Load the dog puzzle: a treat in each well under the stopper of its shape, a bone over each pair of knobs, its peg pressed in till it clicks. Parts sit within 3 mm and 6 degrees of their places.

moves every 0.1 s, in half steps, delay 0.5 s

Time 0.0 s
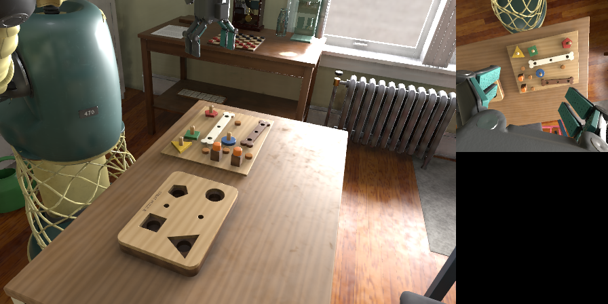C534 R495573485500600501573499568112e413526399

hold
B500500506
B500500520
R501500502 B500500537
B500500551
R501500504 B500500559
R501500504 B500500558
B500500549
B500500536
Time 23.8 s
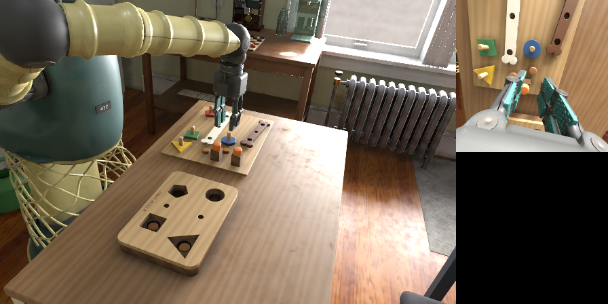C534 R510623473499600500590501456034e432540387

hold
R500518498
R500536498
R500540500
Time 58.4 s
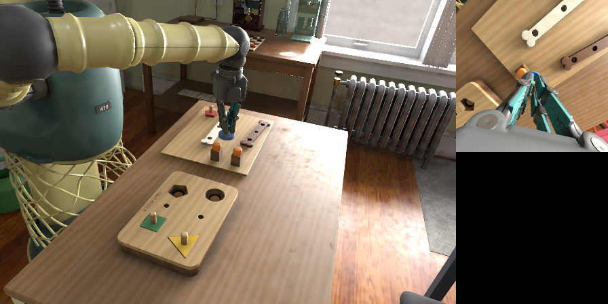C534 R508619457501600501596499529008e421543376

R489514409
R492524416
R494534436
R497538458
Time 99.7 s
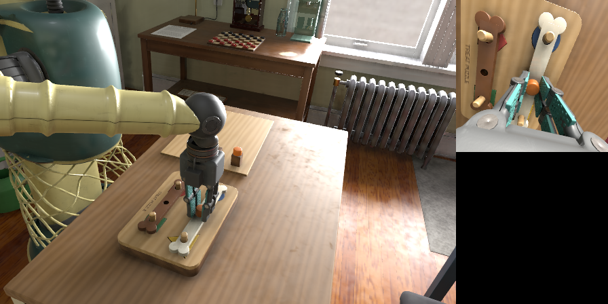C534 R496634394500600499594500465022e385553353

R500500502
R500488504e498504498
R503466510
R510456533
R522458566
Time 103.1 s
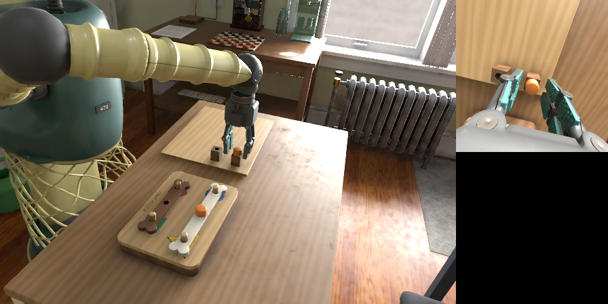C534 R518634458500600500594500465046e431544383

hold
hold
hold
hold
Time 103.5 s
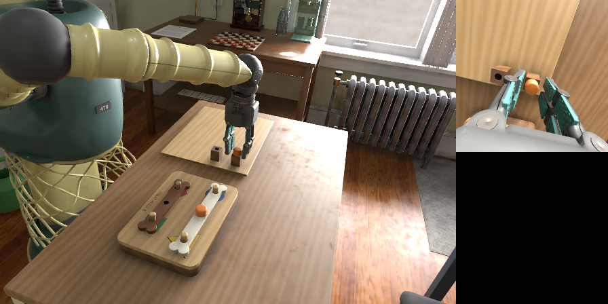C534 R518634459500600500594500465023e431544383

R500480502
R500460502
R498450500
R496448499
R486442484
R473440465
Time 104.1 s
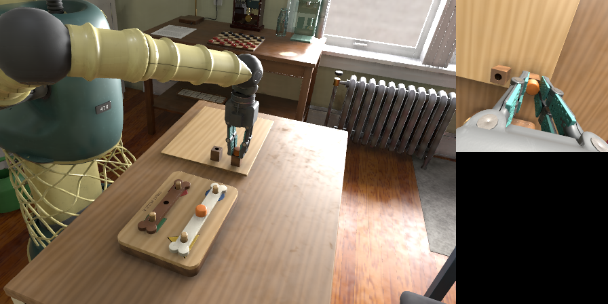C534 R518633459500600500594500465022e430543383

R454456441
R442480423e422506439
R437494415
R435500413
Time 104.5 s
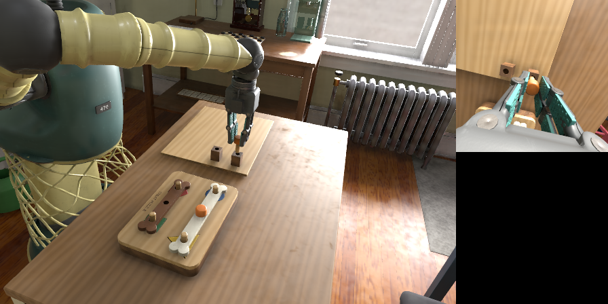C534 R516619456500600500594500465022e426538383

R433500416
R435500415
R435502413
R433504414
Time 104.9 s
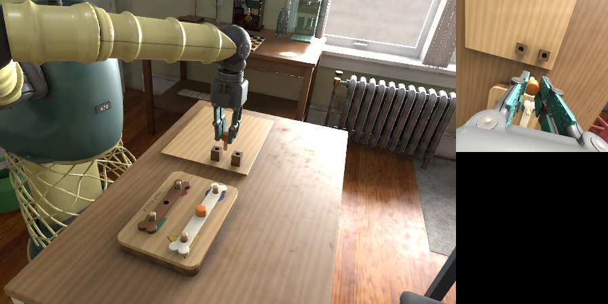C534 R503615439500600500594500465022e409538371

R435506415
R440514421
R452524436
R464532452
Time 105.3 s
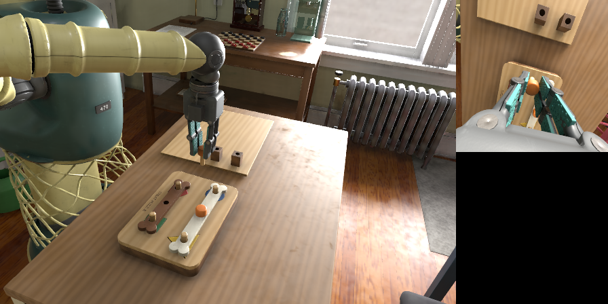C534 R491615423500600500594500465022e389541360

R481532474e476528485
R493526491e495522491
R498516498500500500500e498508496
hold
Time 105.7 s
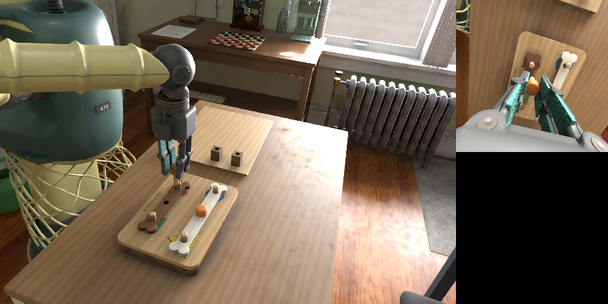C534 R477618406500600500594500465022e370547352

hold
hold
R502508500498500500500
R502516500
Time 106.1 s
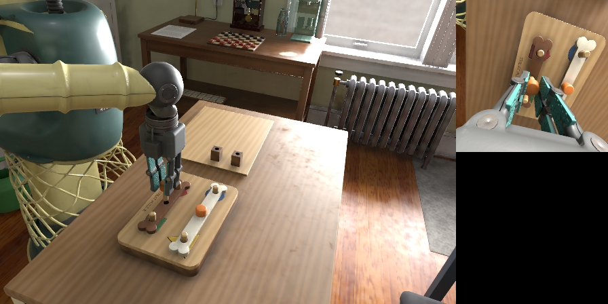C534 R475624402500600500594500465022e367552350

R500524502
R500530500
R500530500
R500532500
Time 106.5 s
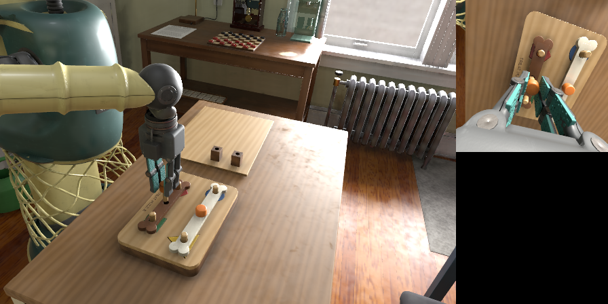C534 R474624402500600500594500465022e367552350

R500530500
R500532500
hold
R500510500
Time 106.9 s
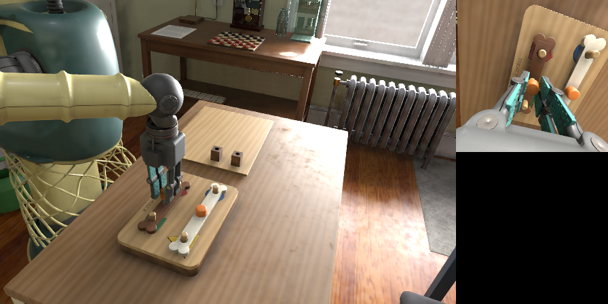C534 R475630402500600499594500465022e368554350

hold
hold
R500504500
R500498500
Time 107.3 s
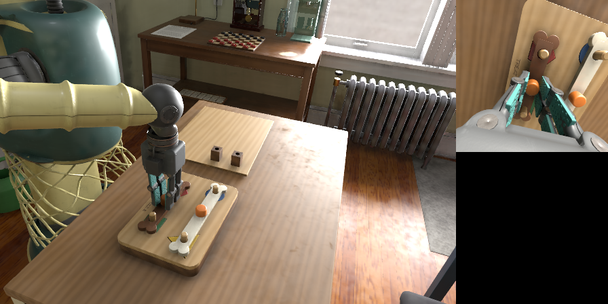C534 R475634402500600499594500465022e369555349

hold
R500496500
hold
R498496498
R498496498498500500524
hold
R500498500
R500500502
R500498502
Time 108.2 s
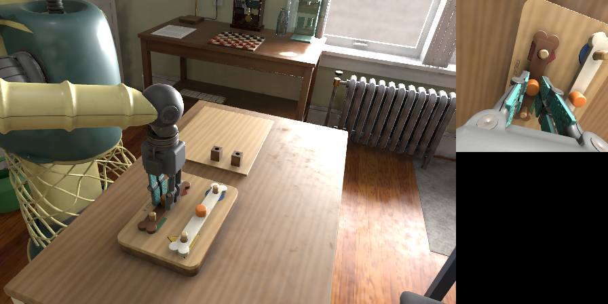C534 R475634402500600500594500465022e369555349

R500480502
R500456502500500500534
R502432504
R502416504502500500500
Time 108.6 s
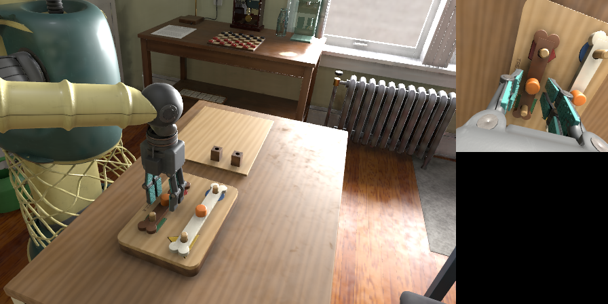C534 R474633402500600499594500465046e369554349

R505414505e495476509
R507418507
R507430507
R507442507
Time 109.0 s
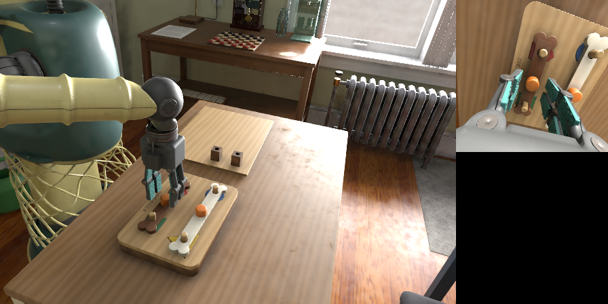C534 R474627402500600499594500465060e367551351

R503458506
R502474502
R502488502
hold
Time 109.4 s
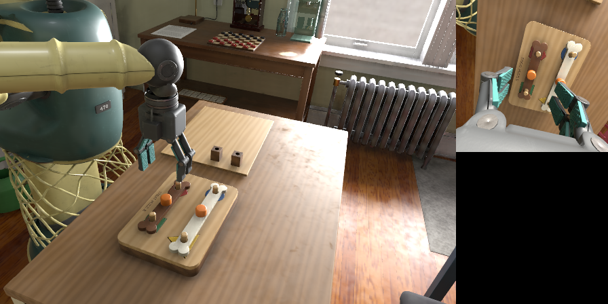C534 R476608403500600500594500465080e366545353

hold
hold
hold
hold
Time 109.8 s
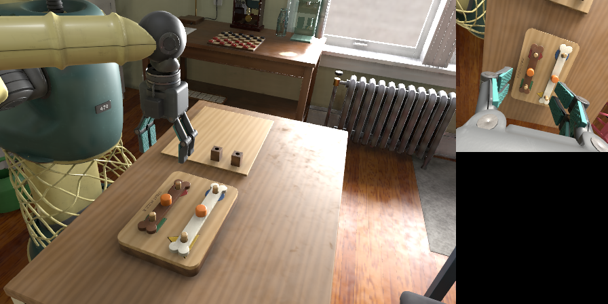C534 R476600404500600500594500465080e367542354

hold
hold
hold
hold
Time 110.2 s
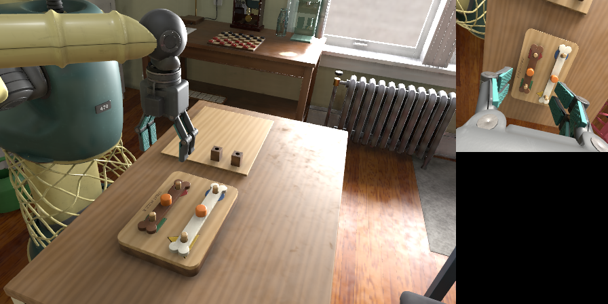C534 R476600404500600500594500465080e367542354

hold
hold
hold
hold
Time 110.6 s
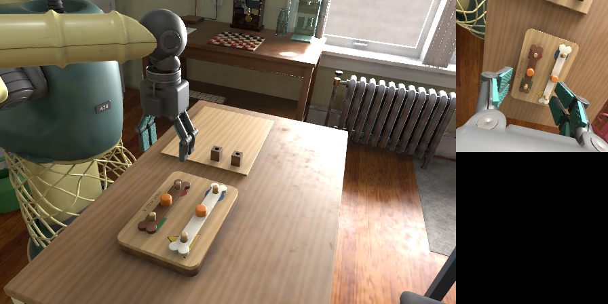C534 R476600404500600500594500465080e367542354

done
